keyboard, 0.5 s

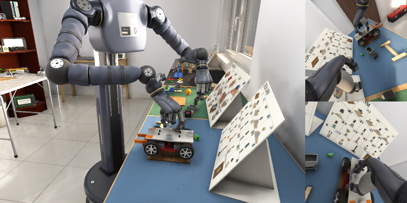R 72 361 739, -1 100 0, 86 1 -51, 37, tips 14 21 124, 23 72 125, 6 73 125, -10 41 63, -22 40 56. L 232 321 988, 0 100 0, 7 0 100, 37, tips 14 -20 125, 23 -73 125, 7 -73 125, -10 -40 66, -21 -39 59. Base. Camera 1216, 0 33 94, 100 0 0

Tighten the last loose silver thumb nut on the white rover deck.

R> a1 s1 q43 ring 0 0 1 little 0 -1 1
